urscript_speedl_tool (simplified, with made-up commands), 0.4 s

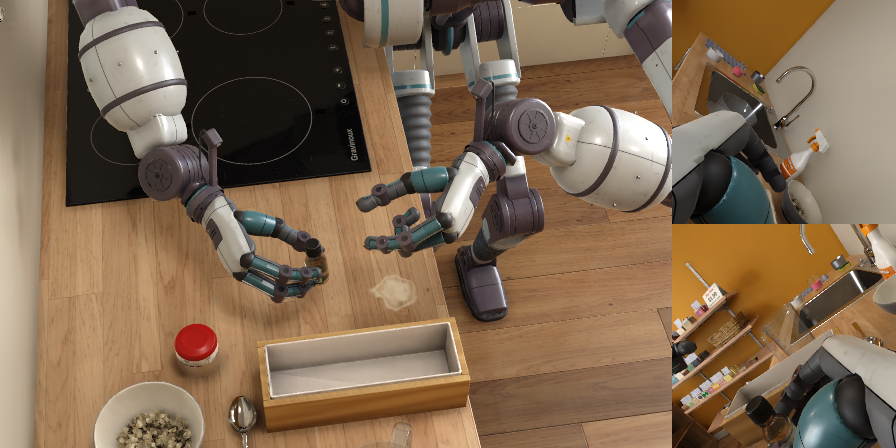R -60 1323 981, 94 32 -9, -9 -1 -100, 24, tips 22 36 153, 30 81 155, 6 80 153. L 33 1190 949, -96 24 -11, -12 -3 99, 26, tips 21 -26 154, 22 -91 154, 9 -54 93. Camera 1418, -1 78 62, 100 2 0

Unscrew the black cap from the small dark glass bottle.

right: speedl(in_tool([-0.085, -0.032, 0.004, 0.03, -0.07, -0.01]), a=5)
right: rq_move(236)
right: set_thumb([0.000, 0.000, 0.000])
right: set_index([0.000, 0.000, 0.000])
right: set_middle([0.000, 0.000, 0.000])
left: speedl(in_tool([0.000, -0.027, -0.037, -0.50, 0.15, 0.11]), a=5)
left: rq_move(198)
left: set_thumb([0.000, 0.000, 0.000])
left: set_index([0.000, 0.000, 0.000])
left: set_middle([0.000, 0.000, 0.000])
